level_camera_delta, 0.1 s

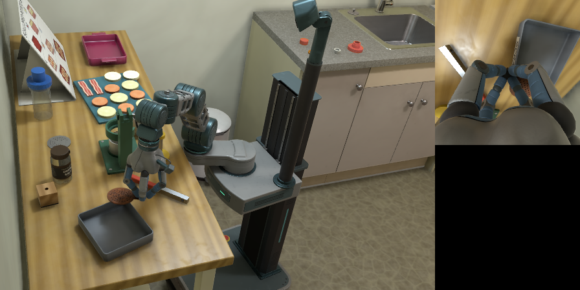R -111 1021 1085, -5 99 -16, -100 -5 -1, 11, tips 0 -17 156, 16 0 157, 0 13 156, -16 0 157. Base. Camera 2173, 7 60 80, 99 -11 0

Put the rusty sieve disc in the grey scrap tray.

R480517457509504497489t500522487i464499475m500469477r535499476 B500500500
